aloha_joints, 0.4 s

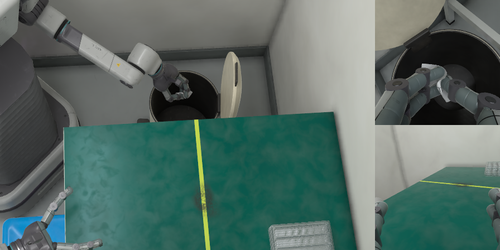R joints 22 37 -13 123 102 -48 37, 582 -84 842, 31 95 -7, 95 -31 -3, 126, tips 0 -75 146, 12 74 147, -12 74 147. L joints -6 2 12 96 -5 -39 86, 455 476 427, 53 25 -81, 9 -97 -23, 0, tips 0 10 144, 12 1 145, -12 2 145. Torso joints 122. Camera 914 -200 2364, -18 29 -94, 76 65 5
[-0.113, 0.037, 0.211, 1.680, -0.083, -0.674, 1.504, 0.00, 0.000, 0.010, 0.144, 0.012, 0.001, 0.145, -0.012, 0.002, 0.145, 0.378, 0.645, -0.228, 2.152, 1.776, -0.832, 0.652, 1.00, 0.000, -0.075, 0.146, 0.012, 0.074, 0.147, -0.012, 0.074, 0.147, 0.122]

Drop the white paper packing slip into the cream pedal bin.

[-0.113, 0.036, 0.211, 1.680, -0.083, -0.674, 1.505, 0.53, 0.000, 0.042, 0.145, 0.012, -0.042, 0.146, -0.012, -0.041, 0.146, 0.379, 0.645, -0.228, 2.152, 1.776, -0.832, 0.652, 1.00, 0.000, -0.075, 0.146, 0.012, 0.074, 0.147, -0.012, 0.074, 0.147, 0.122]
